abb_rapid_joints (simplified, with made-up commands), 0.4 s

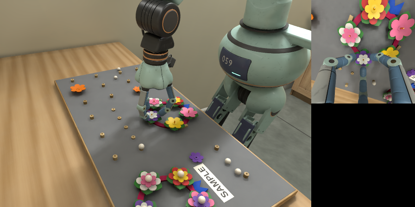R joints -12 43 102 -3 27 -75, 478 104 52, 1 0 -100, 2 100 0, 38, tips 0 -27 147, 23 13 146, -23 13 147. Torso joints 291. Base. Camera 752 558 437, -44 -70 -56, -86 50 5
MoveAbsJ [-11.7,43.2,102.2,-3.3,27.4,-74.6], v10, fine, tool0;
g_MoveTo 37.9;
Set_thumb [0.0,-27.4,146.9];
Set_index [23.3,13.5,146.3];
Set_middle [-22.9,13.3,146.7];
Set_torso [291.2];
Set_base [0.0,0.0,0.0];

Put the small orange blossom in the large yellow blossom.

MoveAbsJ [-9.6,39.6,104.4,-1.9,29.0,-74.5], v80, fine, tool0;
g_MoveTo 46.4;
Set_thumb [0.0,-30.9,146.6];
Set_index [27.1,15.7,146.2];
Set_middle [-26.9,15.7,146.5];
Set_base [0.1,0.0,0.0];
